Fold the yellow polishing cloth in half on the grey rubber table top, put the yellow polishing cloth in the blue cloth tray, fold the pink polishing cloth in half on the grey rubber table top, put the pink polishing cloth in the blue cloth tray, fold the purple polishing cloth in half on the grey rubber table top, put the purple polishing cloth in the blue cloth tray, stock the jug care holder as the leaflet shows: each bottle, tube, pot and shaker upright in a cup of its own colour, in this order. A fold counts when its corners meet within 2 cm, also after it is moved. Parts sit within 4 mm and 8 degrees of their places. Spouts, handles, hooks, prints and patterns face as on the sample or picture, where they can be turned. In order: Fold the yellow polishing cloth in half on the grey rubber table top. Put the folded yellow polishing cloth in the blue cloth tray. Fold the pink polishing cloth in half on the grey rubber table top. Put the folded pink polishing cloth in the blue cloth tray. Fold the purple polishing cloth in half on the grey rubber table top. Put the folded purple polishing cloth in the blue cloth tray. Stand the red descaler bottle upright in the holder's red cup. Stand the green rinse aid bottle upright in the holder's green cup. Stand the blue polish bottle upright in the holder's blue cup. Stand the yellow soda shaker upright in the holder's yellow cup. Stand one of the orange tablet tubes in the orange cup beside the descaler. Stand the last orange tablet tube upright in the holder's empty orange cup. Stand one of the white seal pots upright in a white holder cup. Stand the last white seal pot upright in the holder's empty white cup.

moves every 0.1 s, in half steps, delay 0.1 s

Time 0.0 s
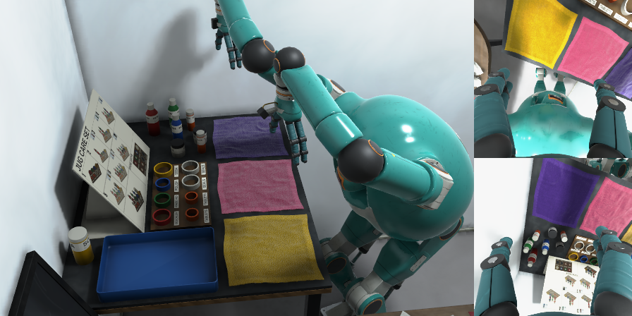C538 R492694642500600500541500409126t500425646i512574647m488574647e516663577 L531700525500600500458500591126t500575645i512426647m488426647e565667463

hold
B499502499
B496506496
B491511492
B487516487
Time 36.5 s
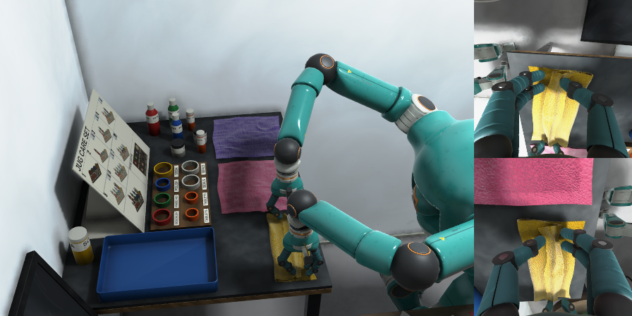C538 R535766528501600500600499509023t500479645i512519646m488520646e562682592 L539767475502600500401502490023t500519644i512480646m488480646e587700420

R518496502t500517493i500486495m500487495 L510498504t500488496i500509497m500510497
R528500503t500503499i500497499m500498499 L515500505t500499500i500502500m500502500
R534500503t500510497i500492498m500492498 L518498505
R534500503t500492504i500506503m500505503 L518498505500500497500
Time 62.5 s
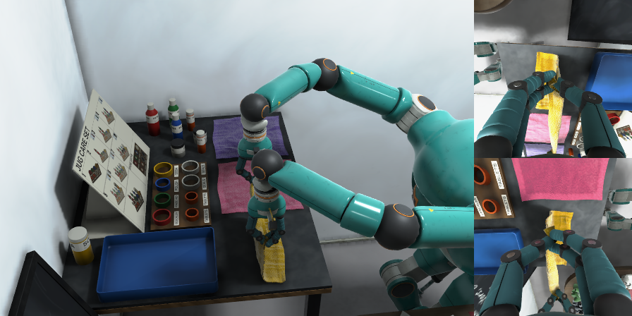C538 R511732526500600500599500510000t500493642i512503643m488499644e561681581 L516738474501600499400500490000t500508645i512496647m488496647e581691439

R476526498 L476528498
R475526497 L475526500
R475528497 L475526497
R476528498 L475528497
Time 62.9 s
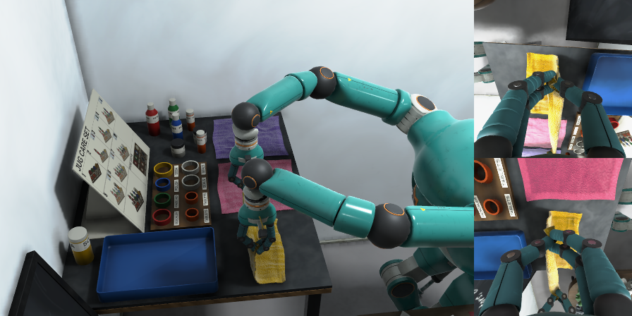C538 R505737525500600500599500510000t500493642i512503643m488499644e559685577 L510744474501600500400501490000t500508645i512496647m488496647e578695443

R477526497 L476526498
R479524498 L479524498
R483520500 L482520498
R486518500 L486518500
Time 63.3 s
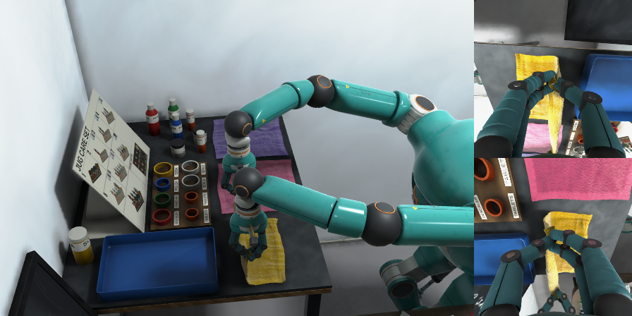C538 R500743525500600500599500510000t500493642i512503643m488499644e558690573 L506749473501600499400501490000t500508645i512496647m488496647e576699448

R489512500 L490512501
R493508498 L493508498
L496504499
hold
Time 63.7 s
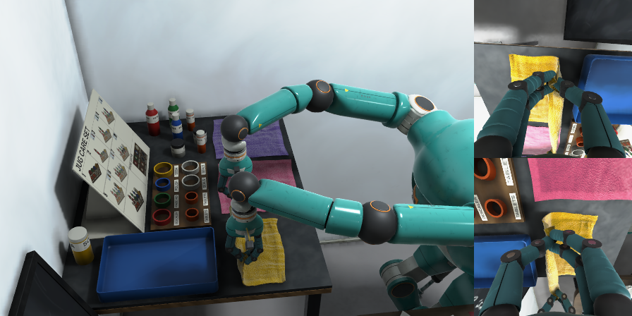C538 R498746525500600500599500510000t500493642i512503643m488499644e557692571 L504752473501600499400500490000t500508645i512496647m488496647e575701452

R500500500
hold
hold
R504500501 L503500500
R510502502500500497500 L506500500501500499500
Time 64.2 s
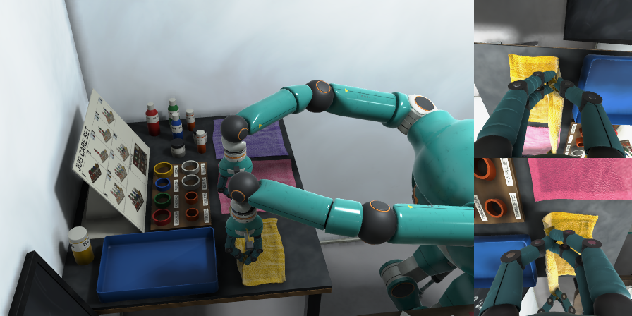C538 R498746525500600500599500510000t500493642i512503643m488499644e557693571 L504752473500600499400500490000t500508645i512496647m488496647e574701452

R517502500 L508502500
R524504499500500497500 L511504500501500496500
R528506500500500494500 L516506499500500494500
R531508501 L517506500500500494500
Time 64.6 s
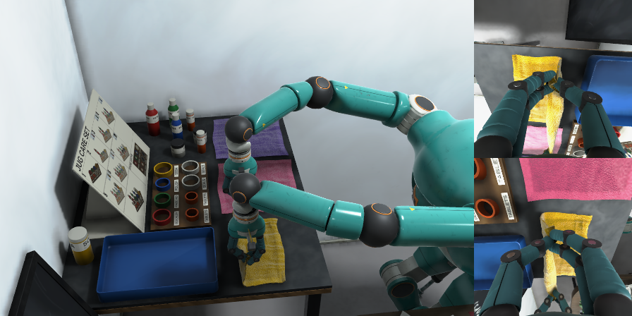C538 R503747525502600500599497510000t500492642i512503643m488499644e557691575 L506753473503600500401503490000t500508645i512496647m488496647e575701449

R531510501500502494500e505490523 L517508500502500493500
R528510500500502494500i500484491m500479487e504490516 L517508500
R528512500500500494500 L517510500501500496500
R525514500500500494500 L516508499502500493500
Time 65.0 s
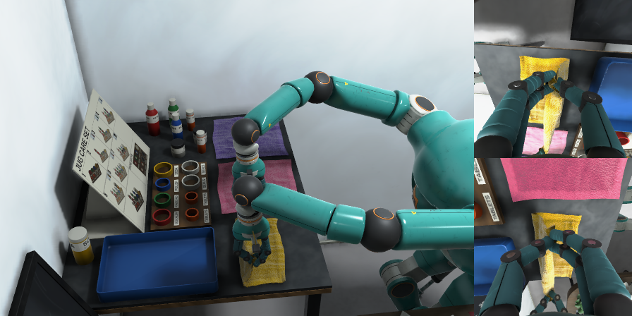C538 R509749525506600501599494510000t500493642i512503643m488499644e558690578 L509754473506600501401506490000t500508645i512496647m488496647e575702447

R525516500500500494500 L516510502502500493500
R524518502500500494500 L516510502502500493500
R523518500500500494500 L516512499500500492500
R523520500500500494500 L513514499500500492500
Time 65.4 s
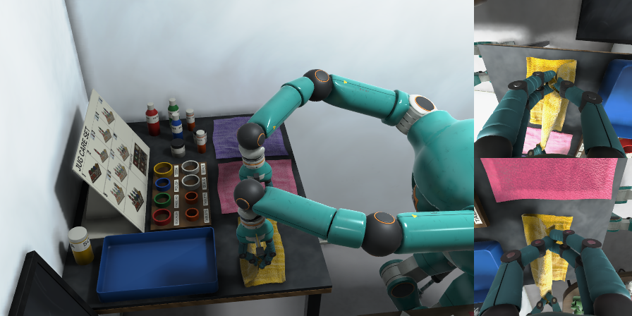C538 R515753525510599501599490509000t500493642i512503643m488499644e558690582 L514757473513599502401513490000t500508645i512496647m488496647e576703445

R521524499500500494500 L513516499500500492500
R520526500500500494500 L514518500500500492500
R518528502500500494500 L514518500500502492500
R518528502501500496500 L514518500502502490500
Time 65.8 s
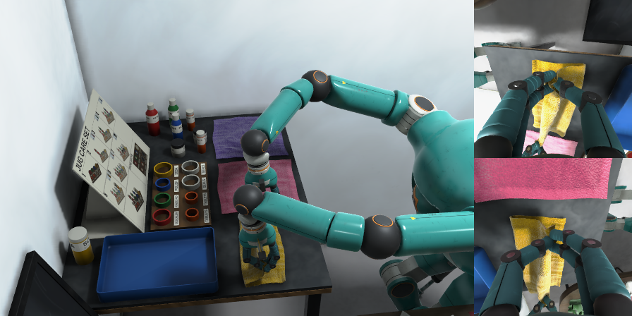C538 R520758525514599501599486510000t500493642i512503643m488499644e557692583 L516760473518598502402518490000t500508645i512496647m488496647e575705445

R514526500501500496500 L511518500502500493500
R511524500501500496500 L510516502500500494500
R508518500501500496500 L507512499500500494500
R506512500500500497500 L506508500
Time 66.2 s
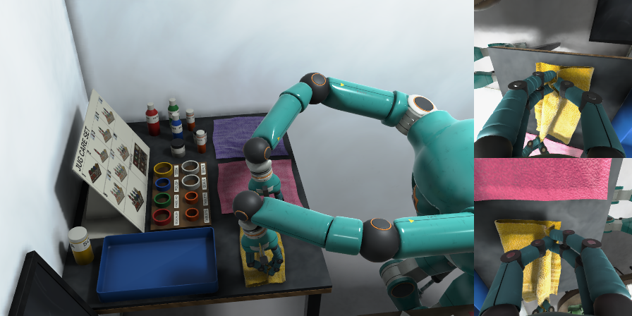C538 R523763525517599502598483509000t500493642i512503643m488499644e556694584 L519764473523597502403523491000t500508645i512496647m488496647e575707445

R503506500
hold
hold
R500502500500500503500 L499504499500500506500
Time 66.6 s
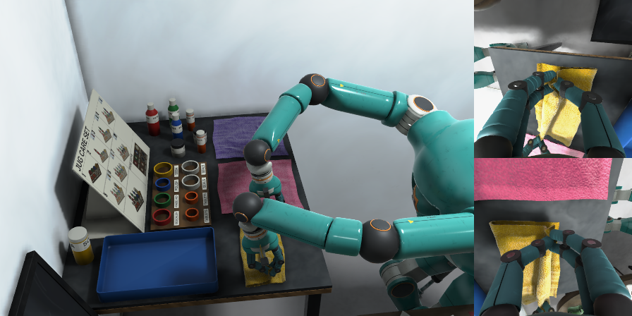C538 R523764525518598502598482509000t500493642i512503643m488499644e556695584 L519764473524597503403524491000t500508645i512496647m488496647e575708444

R499506499498500507500 L500508500500500511500
R499510499498500510500 L500510500498498516500
R499512499500500511500 L499510501498498518500
R499512499500500514500 L499512501498500518500
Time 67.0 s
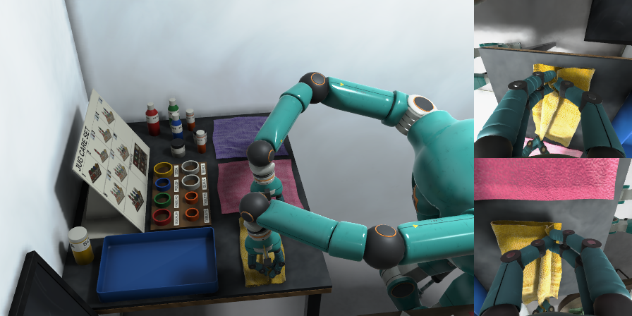C538 R523766525511599501599489510000t500493642i512503643m488499644e556694586 L519766474513599501401513490000t500508645i512496647m488496647e577707437

R500512500498500513500t500525484 L500512500500500517500
R500510500498500510500 L500512500498500516500
R500508500500500508500 L500510500498500513500
L500504500500500508500
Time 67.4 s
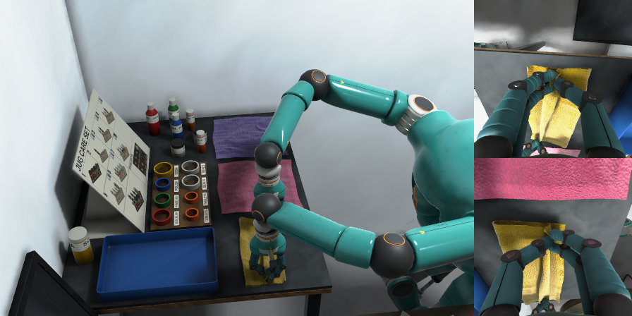C538 R522768525503600500599497510000t500493642i512503643m488499644e557693588 L518769474502600500401502490000t500508645i512496647m488496647e579706433

R500504500 Le503492494
Lm500527484
R500502500
hold
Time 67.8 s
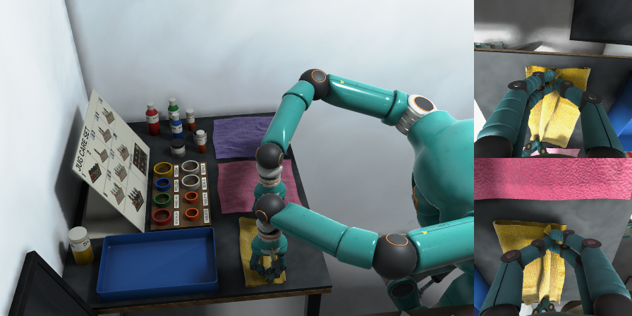C538 R522769525502600500600498510000t500493642i512503643m488499644e557693588 L518769474500600500400500490000t500508645i512496647m488497647e580705431

L500502500
R500502500
L500504500
hold
L499504499
R500502500
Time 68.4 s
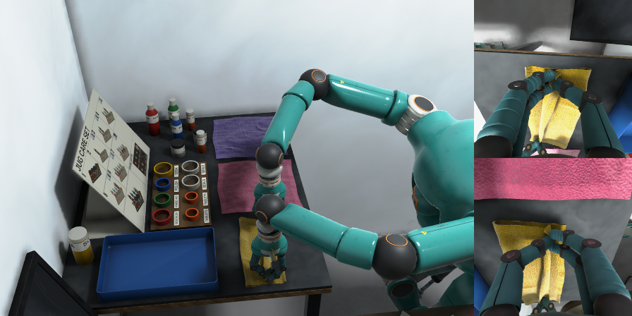C538 R522769525502600500600498510000t500493642i512503643m488499644e557693588 L518769474500600500400500490000t500508645i512496647m488497647e580706431

L500504500
hold
hold
hold
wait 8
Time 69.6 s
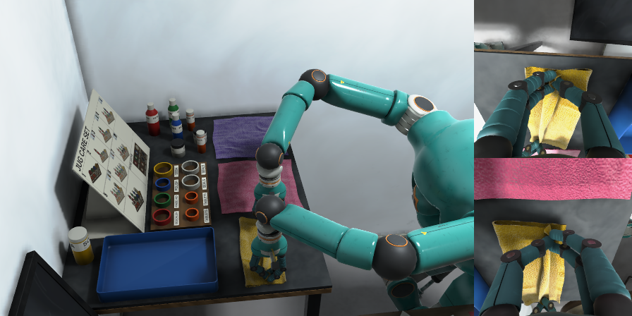C538 R522769525502600500600498510000t500493642i512503643m488499644e557693588 L518770473500600500400500490000t500507645i512497647m488497647e580706431

hold
R500502500t500522487i500487493m500482490 L501502501t500471481i500522486m500523486
R503502500t500510495i500497498m500496496 L504502501t500488492i500506494m500507494
R506502500t500495502i500510503m500512502 L504502501t500508499i500488499m500488499
R507502502t500489503i500514503m500518502 L506502500t500516501i500482501m500482501
R507502502t500487504i500514503m500519503 L506500500t500519502i500480501m500481501
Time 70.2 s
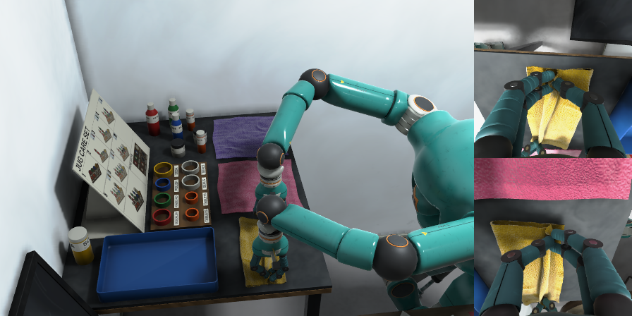C538 R523769525502600500600498510000t500492642i512507644m488504644e557693589 L519770474500600500400500490000t500509643i512492645m488492645e580706430

R506500500t500488503i500508502m500512502 L506500500t500513502i500487501
R506500500t500495501i500503501m500504501 L507500502t500504500i500495500m500495500
Rt500499500 L507500502
R503500500t500502500 L506500500i500501500m500501500
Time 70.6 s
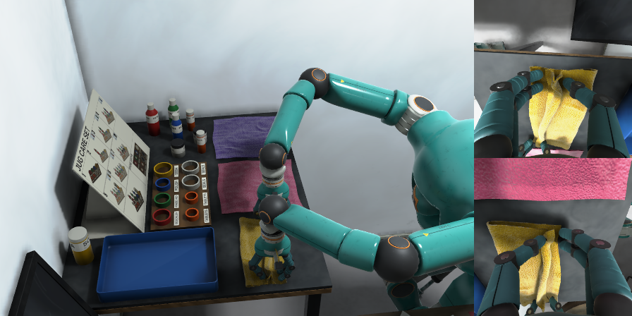C538 R525769525502600500600498510021t500480646i512517647m488518647e557693589 L521770474500600500400500490030t500524645i512477646m488477647e581705429

L506500500t500499500
R500502500 L506502500m500501500
L503504500
R500504500
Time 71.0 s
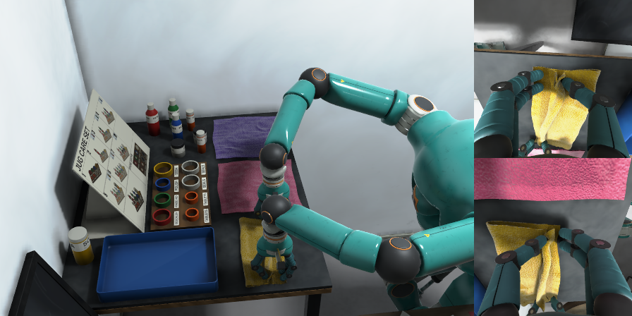C538 R525769525502600500600498510019t500481646i512517647m488517647e557693589 L522770474500600500400500490029t500523645i512477646m488478646e581705428

R500504500 L499502501
L499502501
L500502500
hold
hold
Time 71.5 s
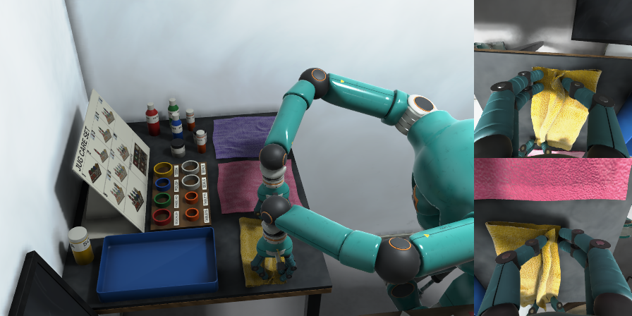C538 R525770525502600500600498510019t500482646i512517647m488517647e557693589 L522771474500600500400500490028t500523645i512478646m488478646e581706428

R501502501 L503500500499500496500
R503502503500500497500 L508502500500500494500
R504502501t500501499 L510502499501500496500
R504502501500500497500 L511502497
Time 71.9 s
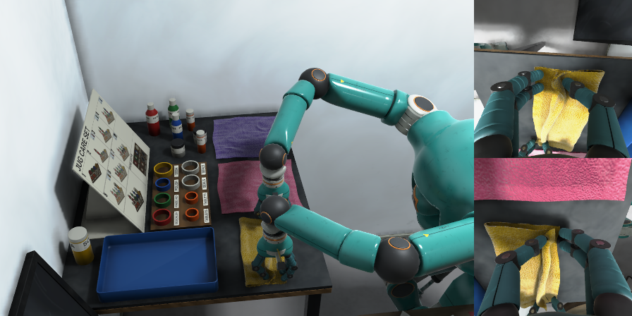C538 R525770526503600500599497510019t500481646i512517647m488517647e557693590 L523771474502600500401502490029t500524645i512478646m488478646e581706429

R504502501 L513502499
R503500503 L511502500t500499500
R506500503t500502500 L511502500t500498500
L511502500
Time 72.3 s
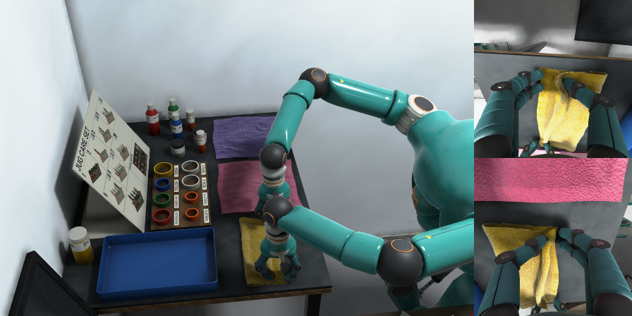C538 R526770526504600500599496510019t500482645i512517647m488517647e557693590 L525771474502600501401502490031t500525646i512478646m488478646e582705427

R503500503 L511502500t500494498i500503499m500503499
R503502503 L511502500t500490497i500506499m500506499
L507502499t500489496i500507498m500507498
Lt500493498i500505499
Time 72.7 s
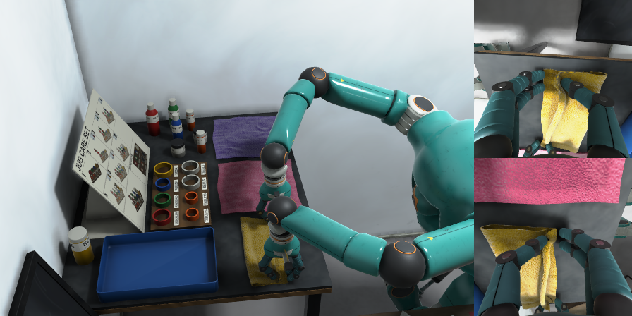C538 R527770526504600500599496510018t500482645i512517647m488517647e557693591 L527771474502600501401502490022t500520644i512481646m488481646e583705426

Lt500498500i500502500m500502500
Li500500501
Rt500501500 Lt500502502m500499501
Rt500500501
R500500500t500496500i500504500m500504500 Lt500502501
R497492500500500503500t500487500i500511500m500511500 L496492501t500504501i500497501m500497501
R494482500t500485500i500510500 L493482501499500501500t500509501i500493501m500492501
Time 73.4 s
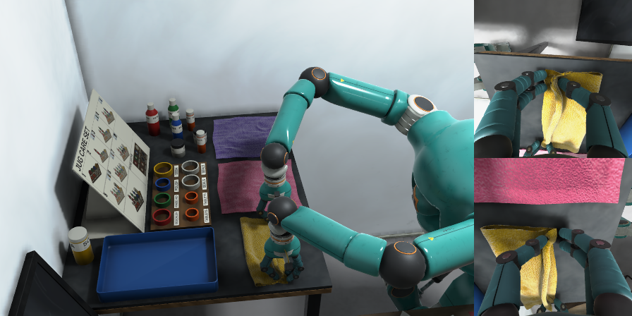C538 R527770526504600500599496510019t500482646i512518647m488518647e557693591 L527771474503600501401503490017t500517644i512483646m488483646e583705425

R492474500499500504500 L491474503499500504500t500511501i500490501m500489501
R493468498500500506500t500497500 L493468501499500504500
R496466499t500502500 L494466503t500505500i500495500
R496468499 L497466503
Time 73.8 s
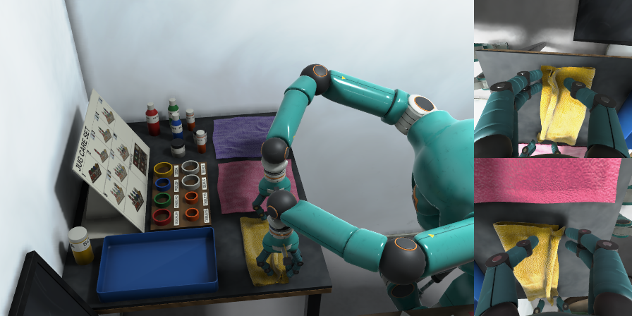C538 R525765526500600500600500510043t500468646i512527647m488528647e558690591 L526766474501600500400501490035t500527645i512474647m488474647e583703426

R496472496 L499472504
R499476496 L497476503
R500486497 L499486501
hold
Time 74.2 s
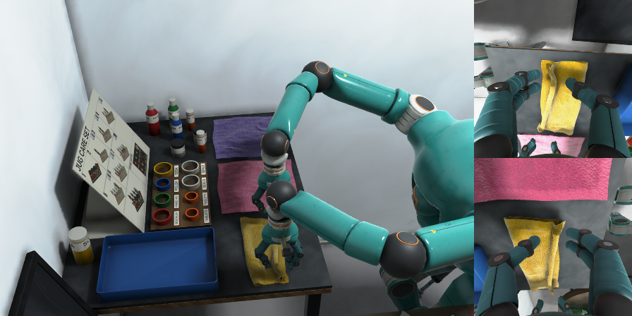C538 R525758526500600500600500510040t500471646i512528647m488528647e559688591 L525759475501600500400500490039t500529645i512472647m488472647e583700428

hold
hold
hold
R490500498t500506500i500495500m500494500 L494500500t500495500i500506500m500506500
R477502497500500497500 L484500501
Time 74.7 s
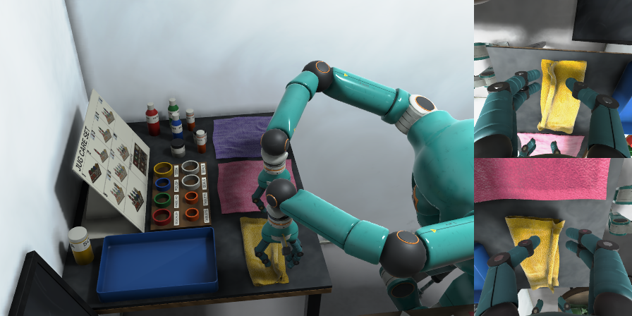C538 R524758526500600500600500510040t500471646i512528647m488528647e559688591 L525759475501600500400500490039t500529645i512473647m488472647e583700428

R463502494i500495500 L473502501500500497500
R455502491500500497500t500504499i500497499m500496499 L467504501501500496500t500497499i500503499m500503499
R452502491500500494500t500511497i500492498m500492498 L466504502501500496500t500490497i500508497m500508497
R453504492t500501500i500499500m500499500 L466502502500500494500t500499500i500501500m500501500
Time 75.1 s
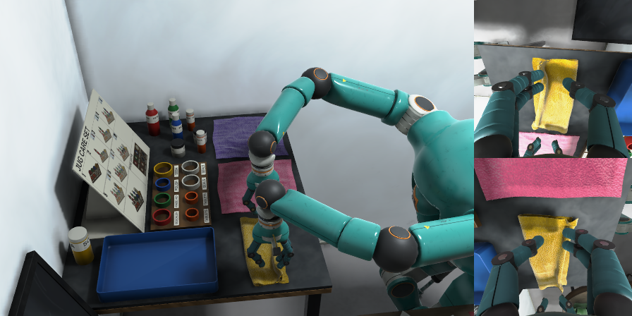C538 R516758524503600500599497510028t500478645i512522646m488522646e558691586 L519759475503600500401503490028t500523645i512479646m488478647e580701432

R458506494500500497500 L469504502t500501501i500499501
R463506494501498496500 L473506501500500497500
R470508495501500496500 L477506500500500497500
R476508495500500497500 L482508501501500496500i500499500
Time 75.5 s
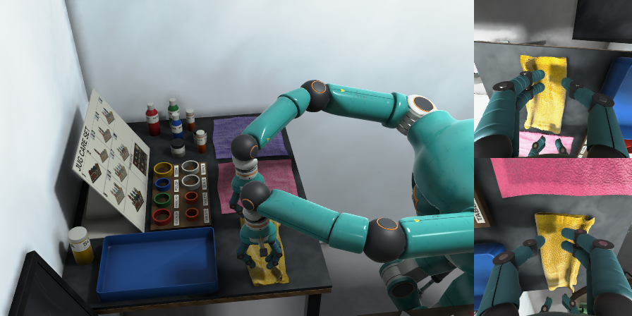C538 R507759522507600501599493510026t500478645i512521646m488521647e555697575 L512760475507600501401507490026t500522645i512479647m488479647e576704443

R483512497500500497500t500499500 L487512501500500497500
R487518498500500497500 L490516501499500499500
R490526498 L493526501
R493534498 L496534501
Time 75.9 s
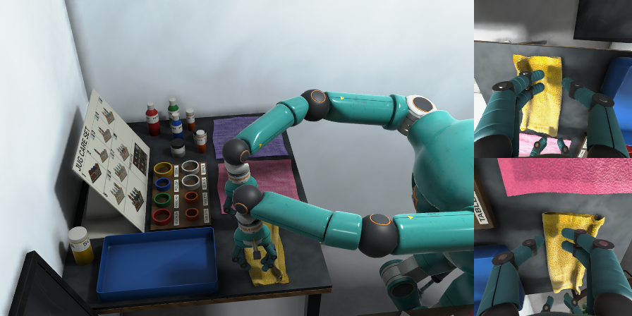C538 R504763522509600501599491510027t500477646i512521646m488521647e555701570 L510764475509600501401509490027t500522645i512479647m488479647e574707447

R497532500 L497532500
R499522501 L499522501
R499512501 L499512501
R500504500
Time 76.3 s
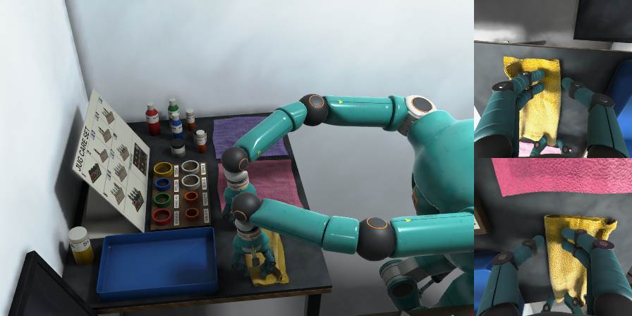C538 R503768522509600501599491510027t500477646i512521646m488521647e554704570 L510769476509600501401509490027t500522645i512479647m488479647e574709447

hold
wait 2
R500502500 L500502500
hold
R500504500 L501504499
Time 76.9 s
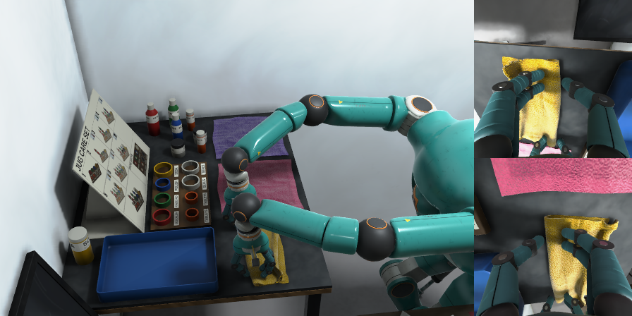C538 R503769522509600501599491510027t500477646i512521646m488521647e554704570 L510769476508600501401509490027t500522645i512479647m488479647e574710447

R500504500 L501504499
R500504500 L500504500
R500504500 L500504500
L500504500
